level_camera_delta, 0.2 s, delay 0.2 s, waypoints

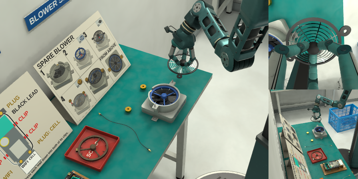R 141 947 1113, 0 100 0, 97 0 22, 22, tips 0 -19 152, 17 10 151, -17 10 152. Camera 1076, -5 70 71, 100 7 0

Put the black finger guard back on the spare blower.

R474501460500509500486t500511495i486492493m514492493
